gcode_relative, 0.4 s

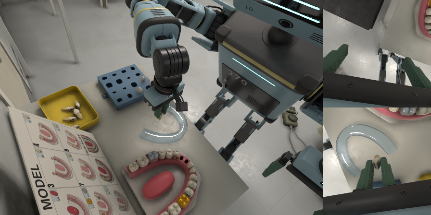R 495 -110 136, 0 -1 -100, 100 -4 0, 16. L 462 273 224, 0 0 -100, 0 -100 0, 110. Base. Camera 788 126 644, -48 -38 -79, -73 67 12

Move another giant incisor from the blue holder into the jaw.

T1 G91 G1 X8.4 Y94.0 Z-6.3 A0.3 B0.0 C2.3 S0.0
